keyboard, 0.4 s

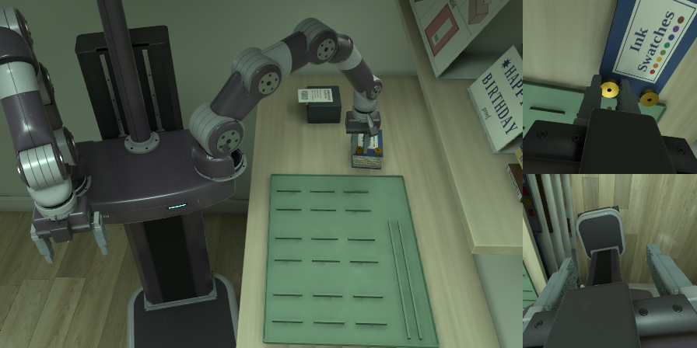R -383 814 655, 0 100 0, -98 0 -18, 94. L 268 1051 1221, 0 100 0, 100 0 -3, 23. Base. Camera 1122, -2 69 73, 100 3 0

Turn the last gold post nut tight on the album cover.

L> d1 s1 e49 x10
